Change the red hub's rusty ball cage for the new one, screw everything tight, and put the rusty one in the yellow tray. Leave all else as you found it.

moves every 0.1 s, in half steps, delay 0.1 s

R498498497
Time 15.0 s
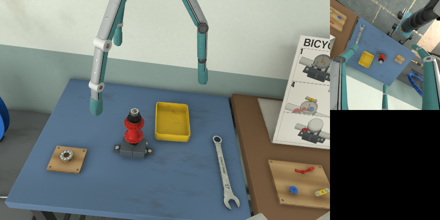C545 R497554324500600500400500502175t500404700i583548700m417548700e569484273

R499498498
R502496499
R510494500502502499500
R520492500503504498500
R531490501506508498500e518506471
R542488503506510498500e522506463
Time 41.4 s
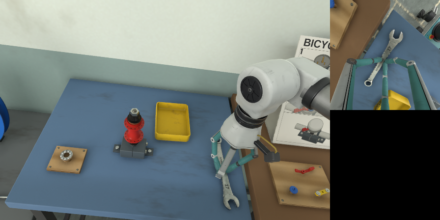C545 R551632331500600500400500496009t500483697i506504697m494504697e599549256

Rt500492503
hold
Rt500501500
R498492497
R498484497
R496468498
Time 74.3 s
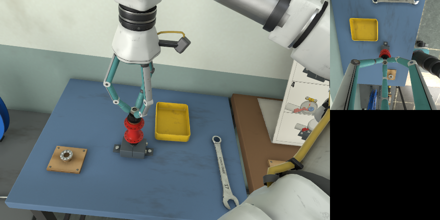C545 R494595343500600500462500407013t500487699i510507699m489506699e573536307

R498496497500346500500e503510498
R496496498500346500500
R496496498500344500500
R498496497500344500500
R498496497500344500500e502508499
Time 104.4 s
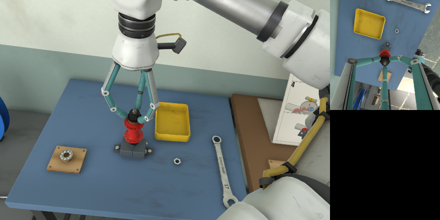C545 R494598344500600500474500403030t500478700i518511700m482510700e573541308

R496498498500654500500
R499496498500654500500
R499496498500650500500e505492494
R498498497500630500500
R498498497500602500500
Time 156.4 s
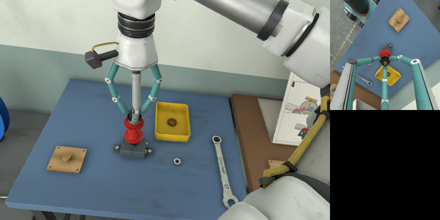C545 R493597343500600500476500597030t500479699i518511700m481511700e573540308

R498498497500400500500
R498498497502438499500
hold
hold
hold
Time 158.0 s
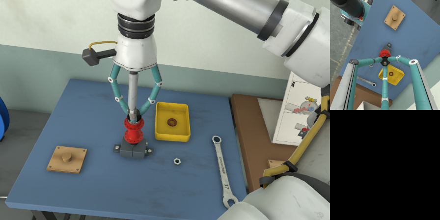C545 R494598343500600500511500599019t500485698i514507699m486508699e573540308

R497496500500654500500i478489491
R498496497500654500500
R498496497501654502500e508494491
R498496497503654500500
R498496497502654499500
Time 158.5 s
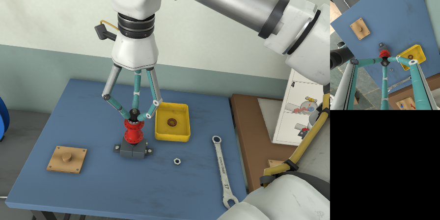C545 R493598344500600500593500536018t500485698i514507699m486508699e573538308

R498496497500654500500e505492494
R498496497500654500500
R498496497501654502500
R498496497500654500500e507490492
R498496497500654500500
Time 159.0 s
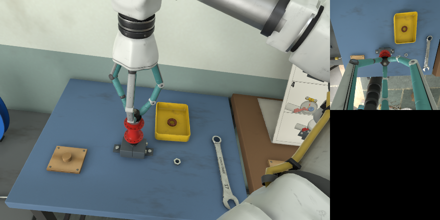C545 R494598344500600500575500434018t500485698i514507699m487508699e573536307

R498496497500654500500
R496496498502654499500
R496496498502654499500i478491491m521488491e504490495
R496496498502654499500
R498496497501654502500
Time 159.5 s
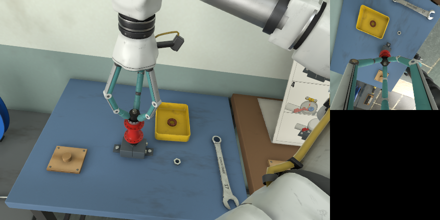C545 R494598344500600500475500403018t500485698i514507699m487508699e573534307

R498496497501654502500e502490493
R498496497501654502500
R496496498500650500500
R496496498500630500500e504490495
R496496498500602500500
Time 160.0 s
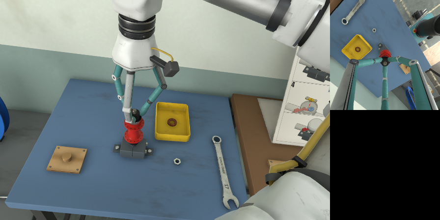C545 R494598343500600500406500467018t500485698i513508699m487508699e573532306

R496496498500562500500
hold
R496496498500510500500
hold
Ri479489491
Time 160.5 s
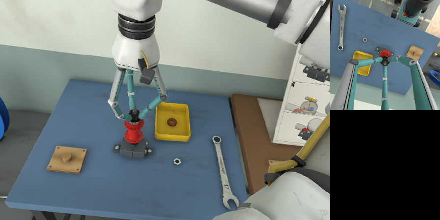C545 R494598343500600500403500522018t500484699i513508699m486508699e573530306

hold
R498496497500496500500t500507498i489494496m511494496
R498496497500492500500t500501500i500501500m501500500
R498496497500474500500t500499500i501501500m499501500
R499496498502452499500t500499500i501501500m499501500
R497498500502420499500t500498500i501501500m499501500
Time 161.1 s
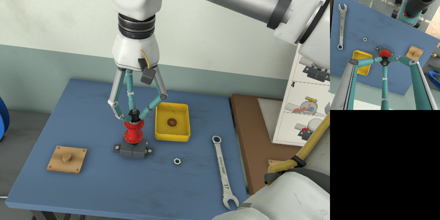C545 R493598343500600500402500518022t500483699i515508699m485508700e573530306

R497498500500388500500t500498500i502501500m499501500
R498498497499364498500e503514500
R498498497499352498500i502501500m498502500
R498496497500346500500t500499500i502501500
R498498497500346500500e503510498
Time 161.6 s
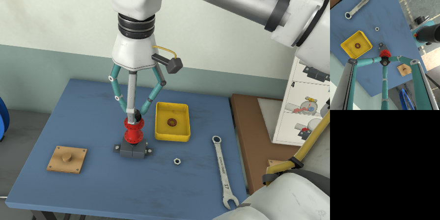C545 R493598343500600500416500445027t500480699i517510699m483510700e573532306

R499500498500346500500t500499500
R499498498502346499500
R499498498502346499500
R499498498500346497500
R499498498499346498500e504512499
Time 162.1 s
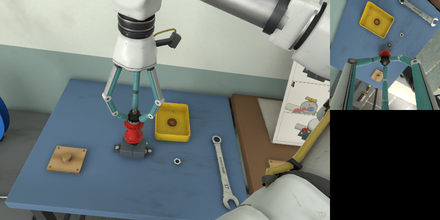C545 R493598343500600500500500400029t500479699i518511699m482511700e573535307

R498498497499346498500
R498498497500346500500
R498496497500346500500
R498496497500346500500e503510498
R497498500500346500500
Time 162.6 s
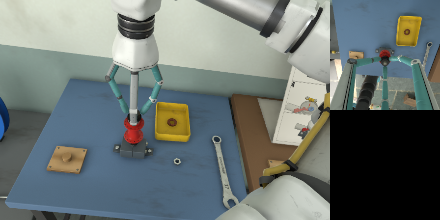C545 R493598343500600500593500464029t500479699i518511699m482511700e573537308

R497498500500346500500
R497498500499346498500
R499498498499346498500e500508500
R499498498499346498500
R498496497500346500500
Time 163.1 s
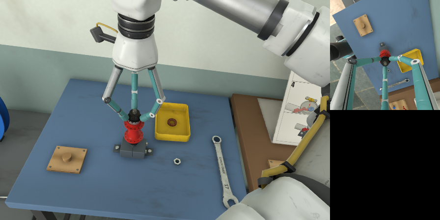C545 R493598343500600500582500557029t500479699i518511699m482511700e573540308

R498498497500346500500
R498498497500346500500e505510496
R499498498500346500500
R499496498500358500500
R499498498499382498500
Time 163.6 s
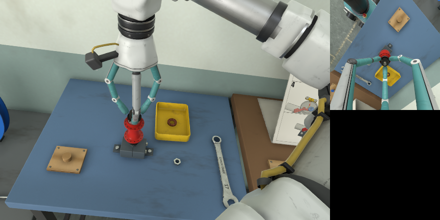C545 R493598343500600500476500597029t500479699i518511699m482511700e573541308

R499498498499418498500
R496498498
R496498498500482500500
hold
hold
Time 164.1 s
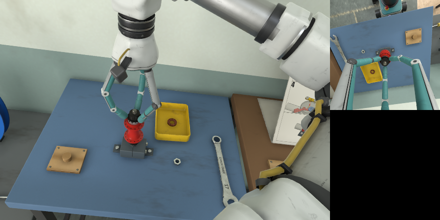C545 R493598343500600500428500569029t500479699i518511699m482511700e572542309

hold
R499496498502506499500t500502500i498499500m503498499
R499496498502516499500t500504500i496497500m505497499
R499498498500538500500m505497500
R498498497500562500500t500504500i496497500m504498500e504492495
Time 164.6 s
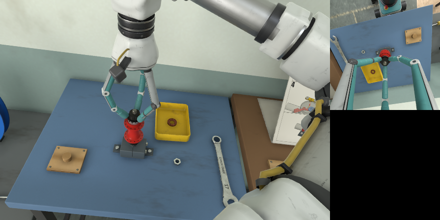C545 R494598344501600500431500572023t500482699i516509699m485509699e572542309

R498498497500598500500t500499500i495498500m499500500
R498498497500626500500t500503499i495498498m505496498
R498498497501644502500t500509497i488495495m512491495
R499498498501650502500i488494495m513492495e508494491
R499498498500652500500t500509497i486494495m514491495
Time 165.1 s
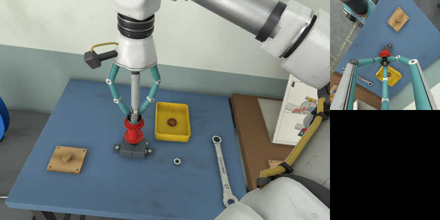C545 R493598343500600500490500599020t500484699i514507699m486509700e573541308

R499498498500654500500t500510497i484493494m516490494
R499498498500654500500t500512496i481492493m517488493e505492494
R498498497502654499500t500514496i479492492m519487492
R498498497502654499500t500514495i478492491m520486491
R498498497502654499500e505488494
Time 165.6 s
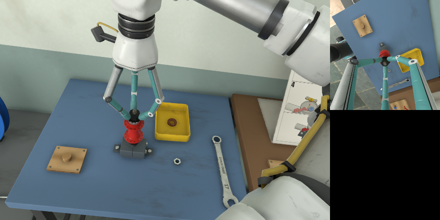C545 R493598344500600500589500546019t500485698i514506699m487510699e573539308

R498498497501656502500
R499496496501656502500
R498496497501654502500
R498496497500654500500
R498496497500654500500i478493492m519485492e505490494
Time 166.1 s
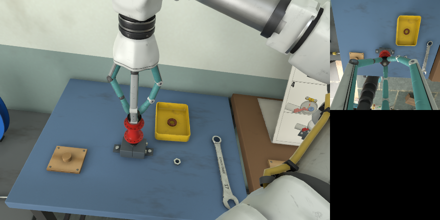C545 R494598344500600500582500442018t500485698i514505699m487510699e573537307

R496498495500654500500
R496496495500654500500
R495498496500654500500e505490494
R496496498500654500500i477494492m519486491
R496496498502654499500
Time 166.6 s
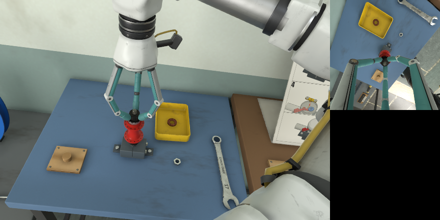C545 R494598343500600500497500400018t500484698i514505699m487509699e573535307

R496496498502654499500
R496498498502654499500e504490495
R496498498501654502500
R496498498501650502500
R497496500501630502500e505490491
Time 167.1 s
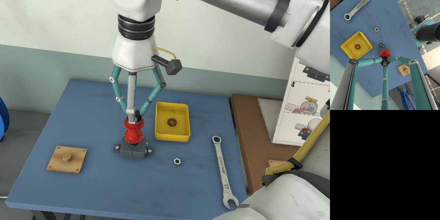C545 R494598343501600500410501457018t500484698i513506699m487509699e573532306

R497496500500602500500
R497496500500562500500
R497498500500532500500t500511497i481496494m517488493
Rt500509497i484498495m514490494
Rt500511497i482496494m516489493
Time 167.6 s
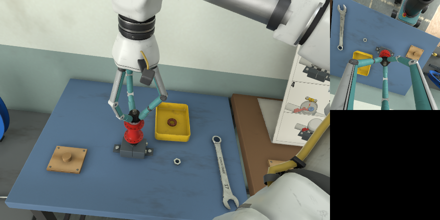C545 R494598343500600500403500523019t500484698i513507699m486509699e573531306

Rt500513496i480494493m518488492
Rt500514495i478492491m521487491
R497496500500496500500t500507498i489496496m511493496
R497496500502490499500t500499500i500501500m500500501
R497496500502474499500i501501500m499501500
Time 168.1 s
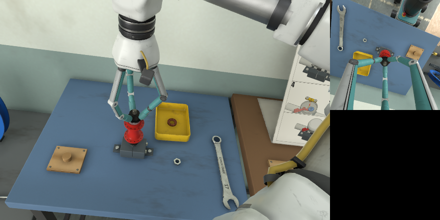C545 R494598343500600500403500523019t500484698i514507699m486508699e573531306

R497498500502450499500t500498500i501501500m498501500
R498498497499418498500t500498500i501501500m498501499
R498498497499388498500t500498500m498501500e506512498
R498498497499364498500
R498498497500352500500i502501500m498501500
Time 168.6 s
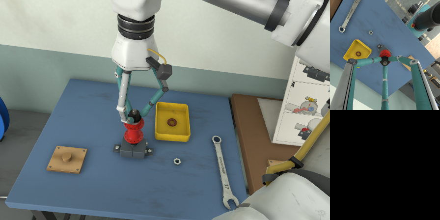C545 R493598344501600500403501474026t500480699i516509699m483510699e573532306

R498498497500348500500i502502500e505510496
R499498498500346500500t500499501
R499498498499346498500i501501500
R499498498499346498500
R499498498500346500500t500499500
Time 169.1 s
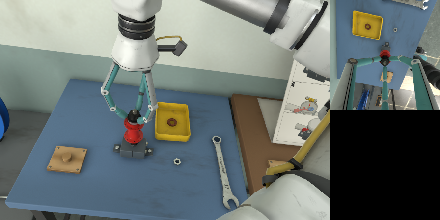C545 R493598343500600500478500403030t500479700i518511700m482511699e573534307

R498498497500346500500e503510498
R498496497500346500500
R498498497502346499500
R496498498500346500500
R499498498500346500500
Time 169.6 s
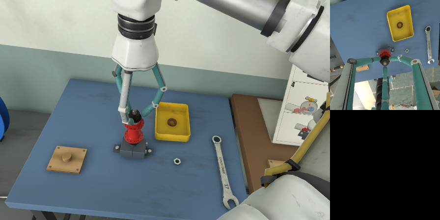C545 R493598343500600500569500427030t500478699i518511700m482511699e573536307

R499498498500346500500e503508498
R499498498500346500500
R497498500500346500500
R496496498500346500500
R498498497500346500500
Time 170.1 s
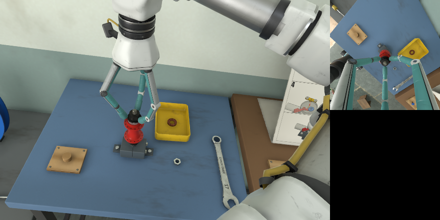C545 R493598344500600500592500538030t500478699i518511700m482511699e573538308

R498498497502346499500e503510498
R499498498500346497500
R499498498499346498500
R498498497499346498500
R498498497500346500500e505510496
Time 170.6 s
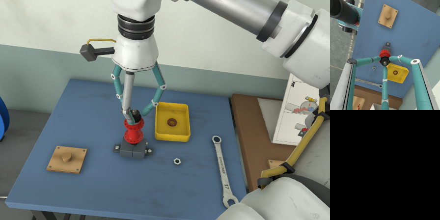C545 R493598343501600500509500600030t500478699i518511700m482511699e573541308

R498496497500358500500
R499498498500382500500
R497498500499418498500
hold
R498498497500482500500
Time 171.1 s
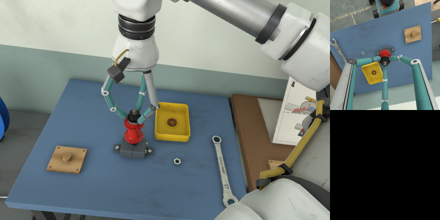C545 R494598343500600500431500572030t500478699i518511700m482511699e573542308

hold
hold
hold
R497496500500506500500t500503500i497498500m502499500
R497496500500514500500t500505500i496497500m504498500
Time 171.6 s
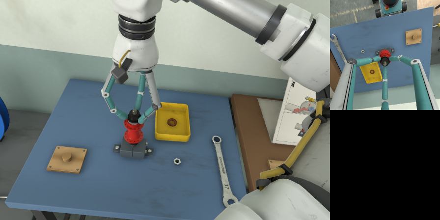C545 R493598343500600500427500569030t500478699i518511700m482511699e573543308

R497496500502538499500t500505500i496497500
R499498498502564499500t500505500i495497500m504498500e504494495
R498498497500598500500t500501500i495498500m504497500
R498498497500624500500t500503499i496499499m503498499
R499500498500642500500t500509497i488494495m510493496e505492494
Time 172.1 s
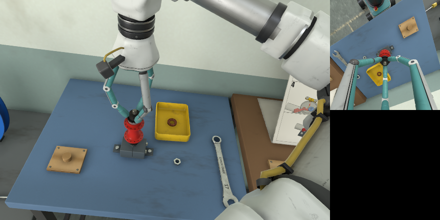C545 R493598344500600500460500592021t500483700i515507700m485509700e573542308

R499500498500652500500t500515494i481490491m518488492
R499498498500654500500t500517494i478489490m520487491
R498498497501654502500
R499498498501654502500t500515495e507492492
R499496498502654499500
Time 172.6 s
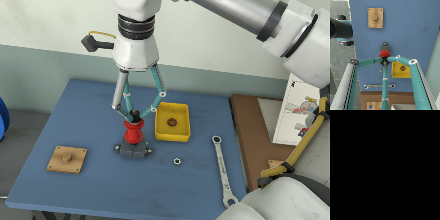C545 R493598344500600500561500579018t500485699i514507699m487509699e573540308

R499496498500654500500i478490491
R498496497500654500500
R498498497501654502500e504488492
R498498497502654499500
R498496497500654500500
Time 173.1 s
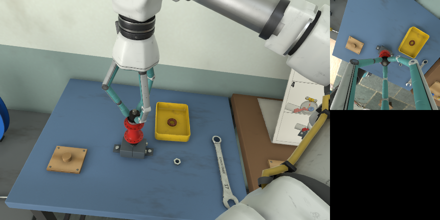C545 R493598344500600500598500482018t500485699i514507699m487509699e573538308

R498498497500654500500
R498498497501654502500
R498496497500654500500e505492494
R498496497500654500500
R496496498500656500500
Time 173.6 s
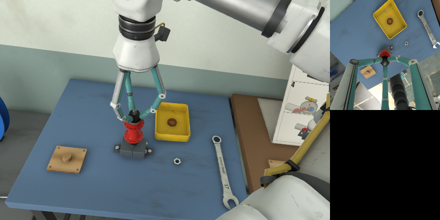C545 R494598344500600500530500405018t500485699i514507699m487509699e573536307

R496498498502656499500e505488494
R496498498502654499500
R496498498500654500500i477491491m519487492
R496496498500654500500e504490495
R496496498501654502500
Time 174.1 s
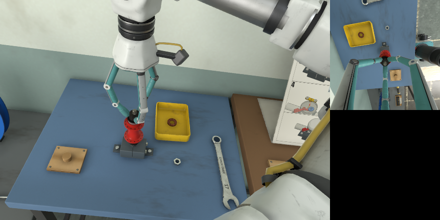C545 R494599344500600500429500430018t500485699i514507699m487509699e573534307

R496496498500650500500
R496496498500628500500
R497498500500600500500e501488494
R497496500500562500500
hold
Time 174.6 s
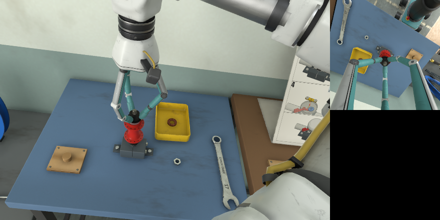C545 R494599343500600500401500514018t500485699i513507699m486508699e573532306

hold
Rt500513496i480492492m518489493
R496496498502502499500t500515495i478491491m520488491
hold
hold
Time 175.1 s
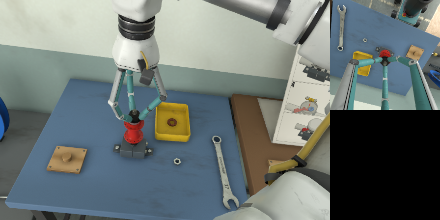C545 R494599343500600500403500523018t500485699i513507699m486508699e573530306

hold
R497496500500492500500t500508498i488495496m510494496
R497496500500484500500t500499500i500500501m500500501
R497496500500462500500i501500500m499500500
R499498498500436500500t500499500i501501500m499501500
R499498498500402500500t500499499i501501499m499501499
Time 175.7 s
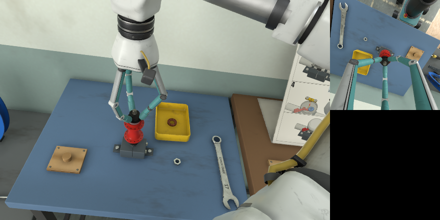C545 R493598344501600500401500516022t500482699i515508700m485509700e573530306

R498498497500376500500t500498500i502501500m498502500
R498498497500360500500t500498500i502501500
R498498497500352500500t500499500i502501500e506514498
R499498498499350498500t500499500m499500500
R499498498500350497500i501501500m499500500
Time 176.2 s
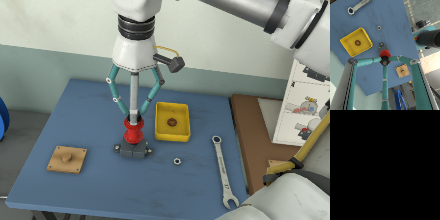C545 R493598343500600500422500437027t500480699i517509700m483510699e573534306

R499496498502350499500e503510498
R498498497500350500500t500499501m499500501
R498498497500348500500
R498500497499348498500t500499500m499500500
R497498500500348500500e502510499
